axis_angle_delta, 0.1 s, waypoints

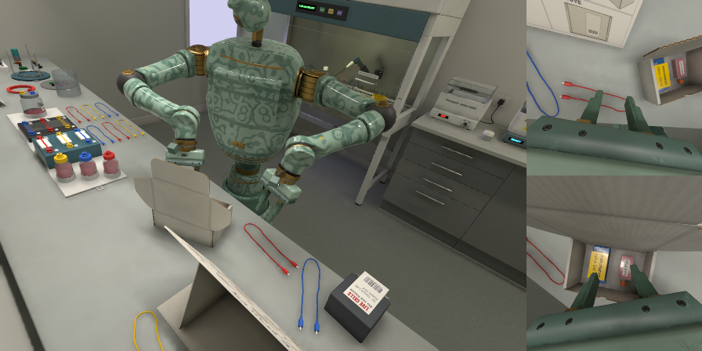R 516 -25 153, 33 18 -92, 38 -92 -4, 56. L 519 248 164, 23 -25 -94, -45 -89 13, 40. Base. Camera 1133 383 705, -81 -21 -55, -33 93 13

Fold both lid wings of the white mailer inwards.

right position: 0.2 -8.0 3.8; rotation: 0.15 -0.12 0.98 24.7; gripper: 5.1
left position: 2.2 -2.2 1.5; rotation: -0.18 -0.23 -0.96 27.0; gripper: 3.4
base: 0.0 0.0 0.0
